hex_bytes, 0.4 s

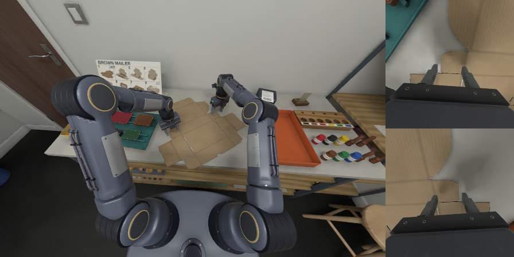R 160 612 611, -6 100 -3, 87 7 49, 60. L -119 612 451, 6 100 3, 87 -7 50, 60. Base. Camera 648, 0 79 61, 100 0 0

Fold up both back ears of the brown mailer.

7FF7FB83680080080073E7FF7FA83C800800800753800800800
